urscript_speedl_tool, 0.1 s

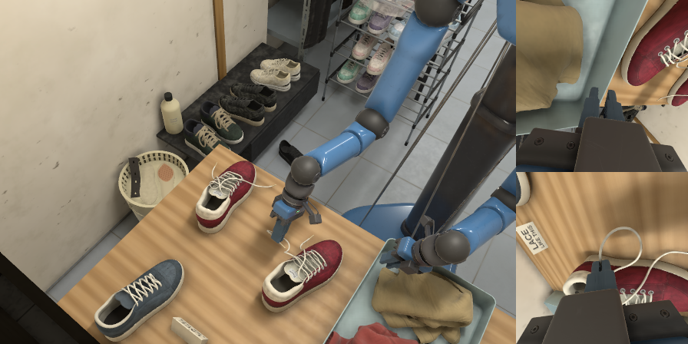R 75 1112 588, -28 88 -38, 63 46 62, 2. L 374 1120 521, -40 88 25, -81 -47 36, 13. Base. Camera 2039, 1 81 59, 100 -2 0

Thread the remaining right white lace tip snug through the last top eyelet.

speedl(in_tool([-0.063, 0.009, 0.028, 0.08, 0.22, 0.44]), a=5) # right
rq_move(255) # right
speedl(in_tool([0.000, 0.000, 0.000, 0.00, 0.00, 0.00]), a=5) # left
rq_move(220) # left
set_base([0.000, 0.000, 0.00])
